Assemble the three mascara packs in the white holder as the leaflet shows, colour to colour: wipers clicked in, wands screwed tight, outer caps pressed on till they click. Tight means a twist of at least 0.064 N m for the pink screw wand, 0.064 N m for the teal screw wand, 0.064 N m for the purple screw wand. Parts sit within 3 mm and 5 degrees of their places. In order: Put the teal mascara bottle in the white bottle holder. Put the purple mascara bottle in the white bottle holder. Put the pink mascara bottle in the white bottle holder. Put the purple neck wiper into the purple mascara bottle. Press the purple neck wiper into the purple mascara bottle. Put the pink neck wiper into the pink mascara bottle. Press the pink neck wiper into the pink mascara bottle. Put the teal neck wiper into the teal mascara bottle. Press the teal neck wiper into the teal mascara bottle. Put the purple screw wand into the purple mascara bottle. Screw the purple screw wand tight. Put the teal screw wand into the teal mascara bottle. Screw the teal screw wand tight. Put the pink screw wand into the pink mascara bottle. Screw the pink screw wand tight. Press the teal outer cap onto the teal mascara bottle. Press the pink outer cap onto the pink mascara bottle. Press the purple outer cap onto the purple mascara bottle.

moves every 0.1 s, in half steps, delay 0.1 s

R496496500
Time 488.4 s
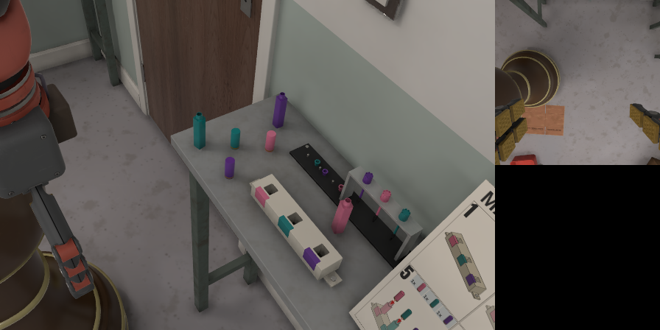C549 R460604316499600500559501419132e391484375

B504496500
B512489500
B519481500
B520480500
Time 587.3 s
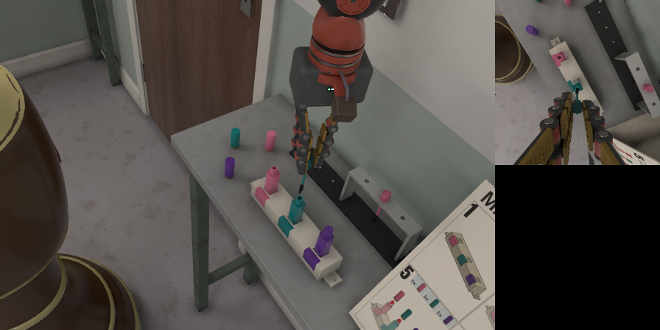C549 R534631370500600500599500510014e447504382

R496522502
R496532500
R496542500
R496548500
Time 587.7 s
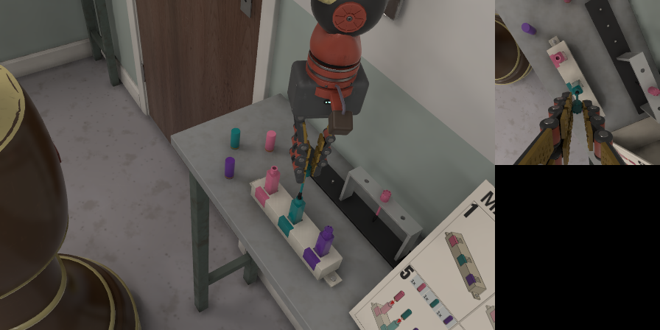C549 R534637370500600500600500510014e449507381

R496550500
R496546498
R496536500
R496524500
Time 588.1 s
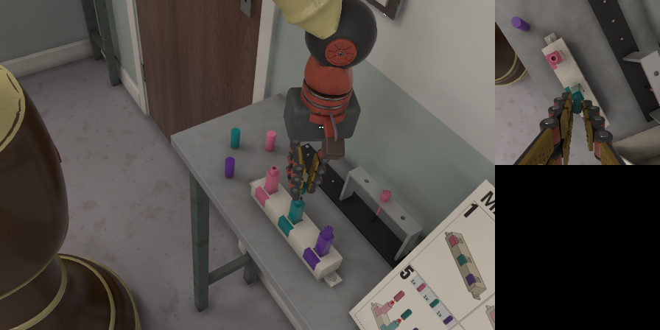C549 R534648370500600500600500510014e454512381

R498516500
R498514500500508498500
R498508500500544500500
R496500500500582500500
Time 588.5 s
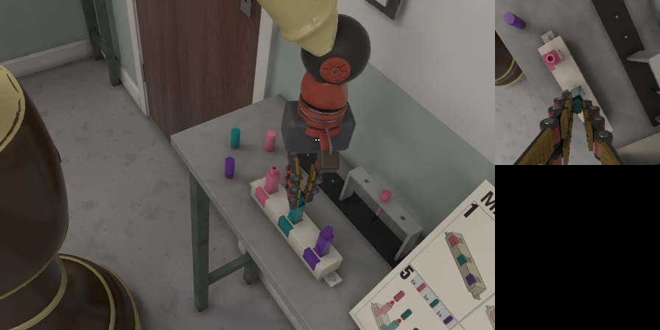C549 R534653370500600500600500508014e456514380

R494496500500602500500
R494496502500606500500
R494496502500606500500
R496496500500606500500
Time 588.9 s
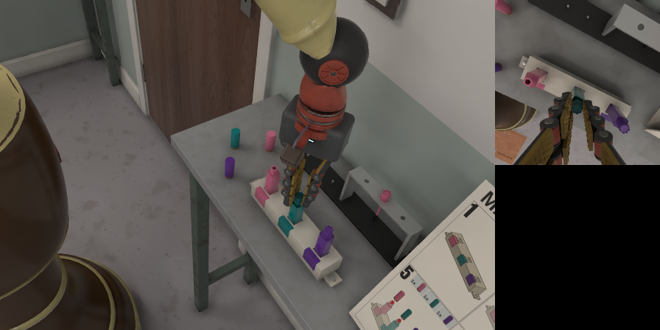C549 R533654370500600500583500445014e456514380

R496496500502608500500
R496496500502608500500
R496496502500606500500
R496496502500606500500
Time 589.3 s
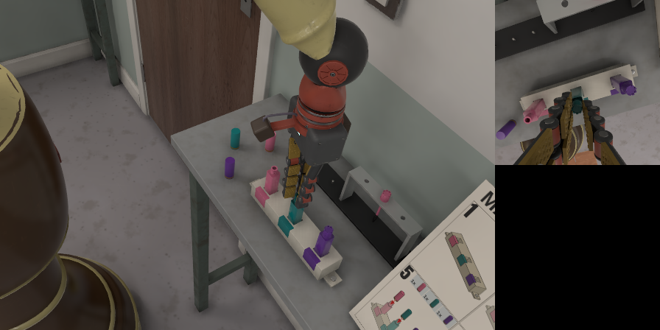C549 R533654370500600500520500402014e456514380

R496496502500608500500
R496496502500608500500
R496496502500606500500
R498496502500606500500
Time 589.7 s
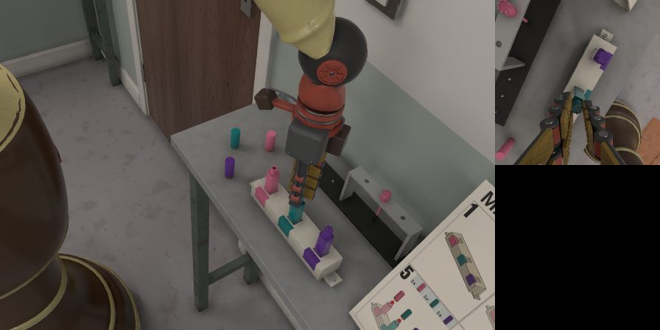C549 R533654371500600500446500416014e456514381

R498496502500608502500
R498496500500608502500
R498498500500606500500
R498498500500606500500
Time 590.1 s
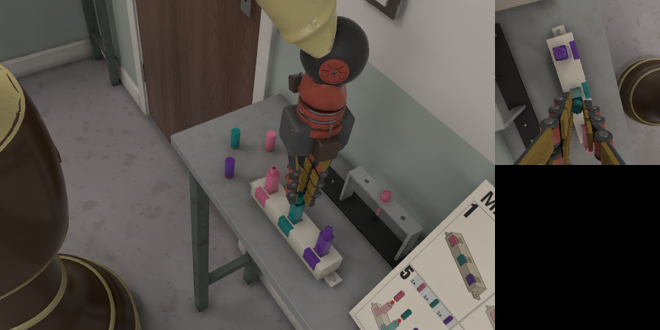C549 R533654371500600500402500478014e456514381

R498496500500608500500
R498496500500608500500
R498496500500606500500
R498496500500606500500
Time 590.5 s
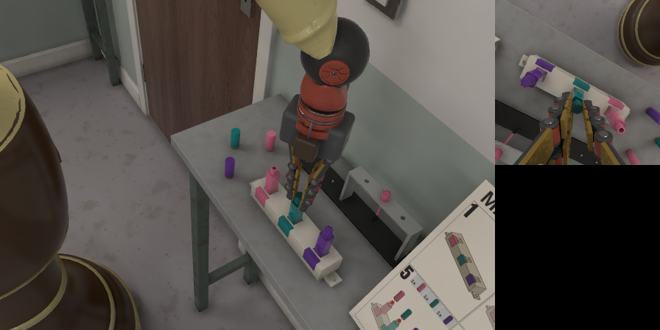C549 R534654371500600500415500553014e456515381

R498496500500608500500
R498496500500600500514
R498496500500564500509
hold
